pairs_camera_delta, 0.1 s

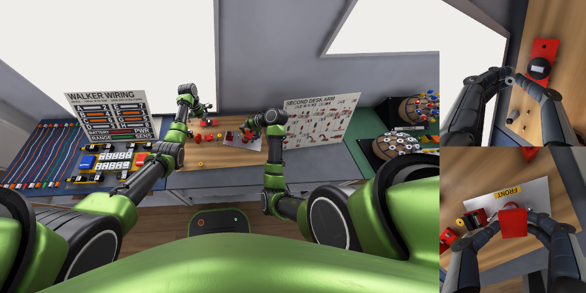R 165 -69 831, -3 36 93, 92 38 -12, 37, tips 0 -26 144, 12 28 146, -12 28 146. L -95 -210 934, 22 -5 97, 16 99 2, 3, tips 0 10 144, 12 -10 145, -12 -10 145. Base. Camera 1522, 0 -49 -87

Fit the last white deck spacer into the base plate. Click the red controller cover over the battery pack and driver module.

R: position x=+73 y=+9 z=-4 rotation rx=+5.9 ry=+6.9 rz=+9.3 grip=-15 thumb thumb_x=+0 thumb_y=+30 thumb_z=-13 index index_x=+0 index_y=-29 index_z=-11 middle middle_x=+0 middle_y=-27 middle_z=-10 | L: position x=+53 y=+12 z=-4 rotation rx=+6.4 ry=+7.8 rz=+28.3 grip=-3 thumb thumb_x=+0 thumb_y=-11 thumb_z=-5 index index_x=+0 index_y=+11 index_z=-5 middle middle_x=+0 middle_y=+11 middle_z=-5 | base forward=+0 left=+0 turn_left=+0.0
